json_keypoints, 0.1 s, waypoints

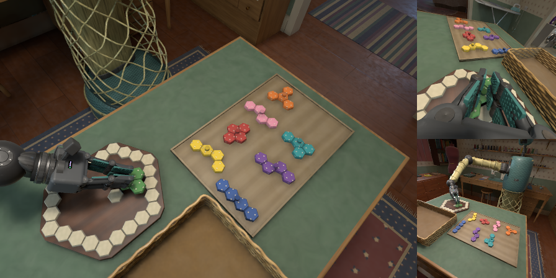R 837 -535 83, 54 67 -51, 78 -63 1, 13. Camera 1124 -614 676, -31 43 -85, 74 67 7
{"arm": {"points": [771.5, -615.0, 143.6, 824.2, -524.7, 82.5, 849.5, -545.1, 82.8]}}

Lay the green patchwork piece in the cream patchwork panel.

{"arm": {"points": [771.2, -614.6, 139.6, 826.0, -525.9, 78.6, 847.8, -543.7, 78.8]}}
